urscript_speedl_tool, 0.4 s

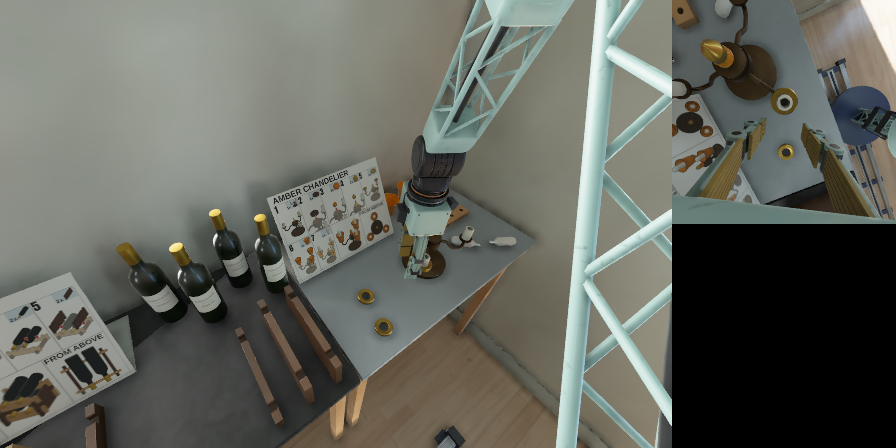R 208 631 504, 0 100 -1, 5 -1 -100, 70. Base. Camera 780, 0 69 72, 100 0 0

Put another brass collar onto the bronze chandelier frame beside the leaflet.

speedl(in_tool([-0.180, 0.036, 0.141, 0.00, 0.00, 0.00]), a=5)
rq_move(153)
set_base([0.000, 0.000, 0.000])
